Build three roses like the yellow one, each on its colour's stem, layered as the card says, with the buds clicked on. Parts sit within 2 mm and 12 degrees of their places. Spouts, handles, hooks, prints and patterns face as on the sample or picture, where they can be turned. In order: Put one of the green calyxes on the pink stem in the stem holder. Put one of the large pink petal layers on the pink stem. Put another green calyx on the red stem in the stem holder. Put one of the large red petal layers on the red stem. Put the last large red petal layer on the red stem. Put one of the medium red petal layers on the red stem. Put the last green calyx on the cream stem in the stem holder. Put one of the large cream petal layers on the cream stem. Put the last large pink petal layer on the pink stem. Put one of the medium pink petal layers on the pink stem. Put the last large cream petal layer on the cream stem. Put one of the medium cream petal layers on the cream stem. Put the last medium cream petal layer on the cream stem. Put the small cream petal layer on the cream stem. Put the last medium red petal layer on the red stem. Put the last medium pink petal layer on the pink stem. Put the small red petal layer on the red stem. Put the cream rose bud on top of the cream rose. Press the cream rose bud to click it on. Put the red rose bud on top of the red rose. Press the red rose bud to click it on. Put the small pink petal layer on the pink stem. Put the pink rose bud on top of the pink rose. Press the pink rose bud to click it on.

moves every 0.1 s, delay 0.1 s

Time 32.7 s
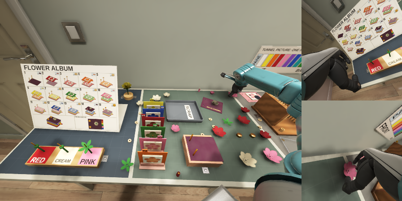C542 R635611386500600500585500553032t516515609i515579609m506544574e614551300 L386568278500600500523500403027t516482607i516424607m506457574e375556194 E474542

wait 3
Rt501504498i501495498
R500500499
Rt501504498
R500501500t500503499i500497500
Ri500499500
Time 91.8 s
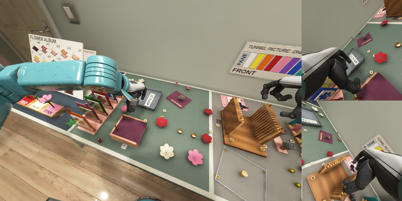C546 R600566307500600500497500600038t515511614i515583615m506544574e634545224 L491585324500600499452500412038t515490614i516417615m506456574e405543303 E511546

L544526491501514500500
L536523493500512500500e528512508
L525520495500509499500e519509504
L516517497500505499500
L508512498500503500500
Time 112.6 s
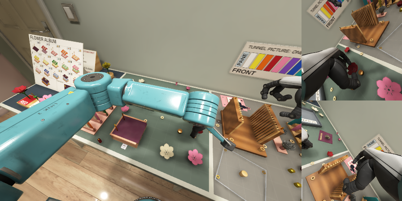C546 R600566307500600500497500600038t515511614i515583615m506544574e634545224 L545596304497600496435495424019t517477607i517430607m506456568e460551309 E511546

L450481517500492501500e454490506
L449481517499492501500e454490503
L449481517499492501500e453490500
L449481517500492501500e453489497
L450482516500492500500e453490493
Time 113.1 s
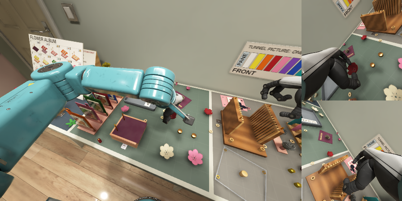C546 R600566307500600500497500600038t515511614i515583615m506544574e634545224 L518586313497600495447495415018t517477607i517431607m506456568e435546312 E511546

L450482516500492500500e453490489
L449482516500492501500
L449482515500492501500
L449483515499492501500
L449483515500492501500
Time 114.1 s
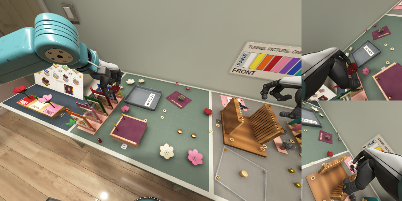C546 R600566307500600500497500600038t515511614i515583615m506544574e634545224 L464567329499600495474495404018t517477607i517431607m506456568e389538291 E511546

L447488514500492500500
L447494513500492501500
L446499513500492501500
L446502513500491500500
L445504513500491500500
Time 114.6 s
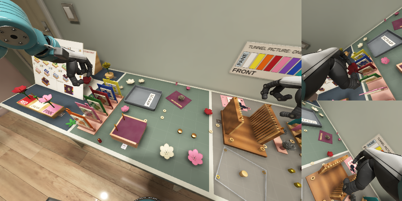C546 R600566307500600500497500600038t515511614i515583615m506544574e634545224 L436562336499600495488495401018t517476606i517431608m506456568e376537275 E511546

L446506512500492501500
L446507512500492501500
L446508512500492500500
L445508511500491500500
L445508511501491500500
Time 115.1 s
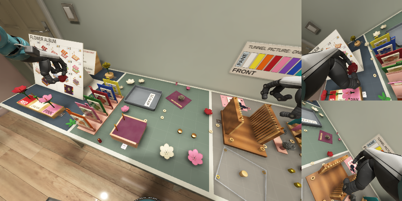C546 R600566307500600500497500600038t515511614i515583615m506544574e634545224 L407565343500600494503494400017t517476606i517431608m506456568e370537262 E511546

L446508511501492501500
L446509510500492501500
L446509510500491501500
L446509510501491500500
L446509510501492500500
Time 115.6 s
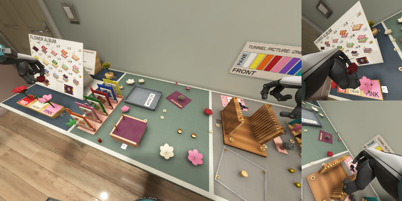C546 R600566307500600500497500600038t515511614i515583615m506544574e634545224 L378570348501600494519494402017t517476606i517431608m506456568e369537258 E511546

L446510509500492501500
L446510509500492501500
L446510509500492501500
L451510508500492501500e507500521
L459510507501493501500
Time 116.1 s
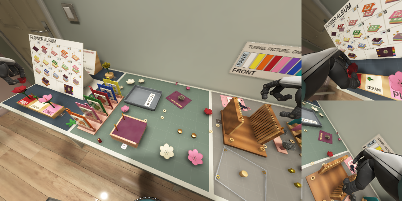C546 R600566307500600500497500600038t515511614i515583615m506544574e634545224 L348575353502600495533494406017t517476606i517431608m506456568e371539264 E511546

L468508506501495501500
L478509504500497500500
L488507503
hold
hold
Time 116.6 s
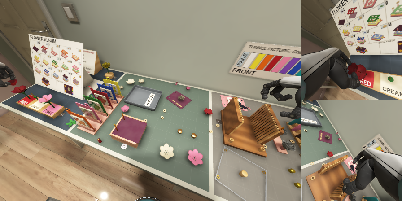C546 R600566307500600500497500600038t515511614i515583615m506544574e634545224 L333580355503600495541494409017t517476606i517431608m506456568e375539273 E511546

hold
hold
hold
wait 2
L500506500502500500500
L500511500504500499500
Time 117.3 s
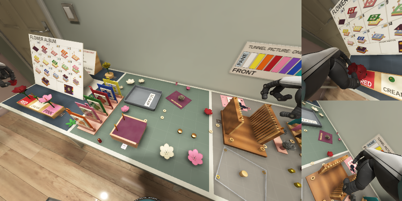C546 R600566307500600500497500600038t515511614i515583615m506544574e634545224 L333580356502600495541494409017t517476606i517431608m506456568e375539274 E511546

L500512499504500499500
L500510499504500499500
L500508500
L498505500501500499500
L499504501
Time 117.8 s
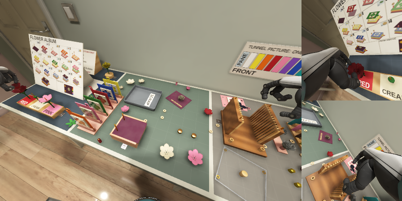C546 R600566307500600500497500600038t515511614i515583615m506544574e634545224 L333585356504600501541500409017t517476606i517431608m506456568e373541269 E511546

L500504500t499500500
L501505500
L500506500
L500506500
L500505500
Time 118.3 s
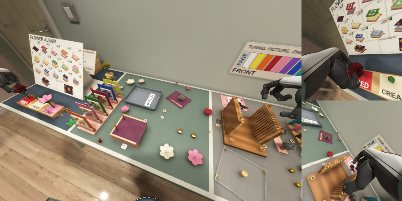C546 R600566307500600500497500600038t515511614i515583615m506544574e634545224 L333588356504600501541500409018t516477607i517432608m506456568e373541269 E511546

L500503500
hold
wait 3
Li500501499
Li500501500
Lt500501500i500499500
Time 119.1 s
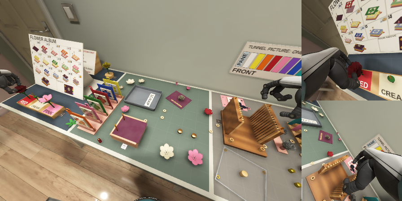C546 R600566307500600500497500600038t515511614i515583615m506544574e634545224 L333589356504600501541500409018t516477607i517432608m506456568e373542269 E511546

Lt500502500i500498500
Lt500503500i500497500
Lt499506500i499493500m500500502
Lt500507501i499491500m500500504
Lt500505501m500500504
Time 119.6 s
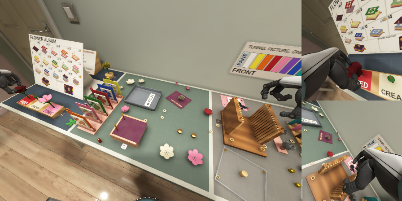C546 R600566307500600500497500600038t515511614i515583615m506544574e634545224 L333589356504600501541500409024t516481607i517427608m506457569e373542269 E511546

Lt500502500m500500504
hold
hold
L500499500
L500498500
L500496500
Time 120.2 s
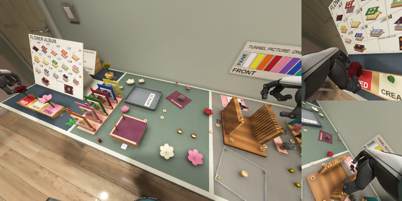C546 R600566307500600500497500600038t515511614i515583615m506544574e634545224 L333589356504600501541500409030t516484607i516421608m506457574e373542269 E511546

L500494500
L500492500
L500490500
L500488500
L504486498
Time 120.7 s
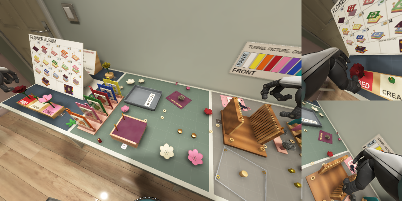C546 R600566307500600500497500600038t515511614i515583615m506544574e634545224 L333585356504600501541500409030t516484607i516421608m506457574e373541269 E511546

L510485495500502500500
L521486490500506501500
L534488483500510501500
L544492478499512500500
L547495477499512500500
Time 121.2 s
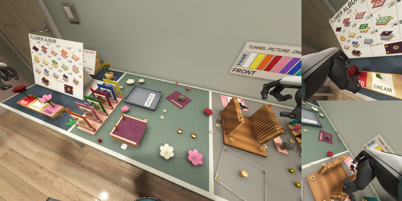C546 R600566307500600500497500600038t515511614i515583615m506544574e634545224 L344578350503600501531500405030t516484607i516421608m506457574e370538260 E511546

L548498477500513500500
L548499477500513500500
L548501477499513500500e497498475
L548502477499513500500
L547505477500513500500
